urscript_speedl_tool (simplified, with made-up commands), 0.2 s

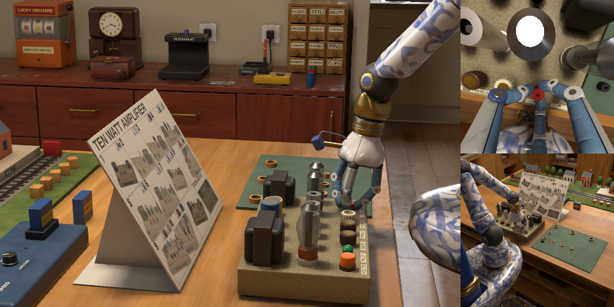R 238 519 1340, -17 99 -1, 44 8 89, 15, tips 0 -14 145, 17 1 146, -8 12 145. Base. Camera 594, 0 30 96, 100 0 0

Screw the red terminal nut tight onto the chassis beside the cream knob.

speedl(in_tool([0.000, -0.002, 0.000, 0.02, -0.01, 1.47]), a=5)
rq_move(255)
set_thumb([0.000, 0.000, 0.000])
set_index([-0.007, 0.024, 0.002])
set_middle([-0.006, -0.012, -0.004])
set_base([0.000, 0.000, 0.00])
